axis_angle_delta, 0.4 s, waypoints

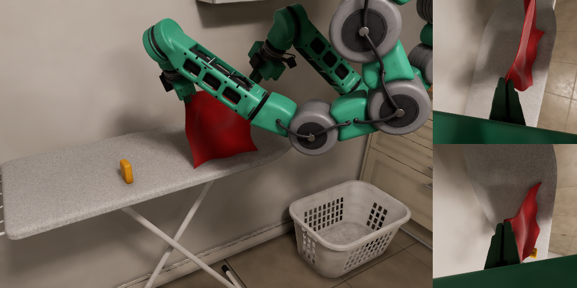R 386 104 1078, 50 7 -86, -85 24 -48, 2. L 440 299 1078, 32 -50 -81, -85 24 -48, 2. Base. Camera -310 908 1453, 64 -61 -47, -69 -72 0

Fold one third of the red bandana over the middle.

right position: 6.2 -1.8 -5.1; rotation: 0.26 0.97 0.00 5.1; gripper: 0.0
left position: 6.2 -1.7 -5.1; rotation: 0.28 0.96 0.06 4.7; gripper: 0.0
base: 0.0 0.0 0.0
